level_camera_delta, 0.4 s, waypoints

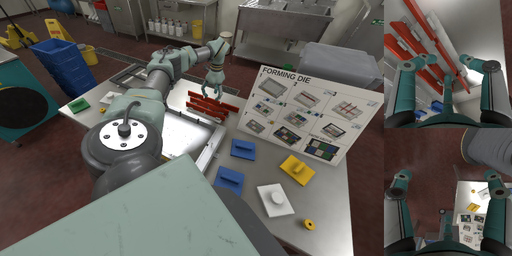R 455 255 -189, 0 100 0, -53 0 85, 142, tips 0 -82 147, 71 41 147, -71 41 147. L 112 524 676, 0 100 0, 50 0 87, 52, tips 0 34 147, 29 -17 147, -29 -17 147. Base. Head 58 50. Camera 591, 0 76 64, 100 0 0

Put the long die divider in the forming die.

R500500500500500500500 L501535501500500500499i500500500m500500500 B500500500
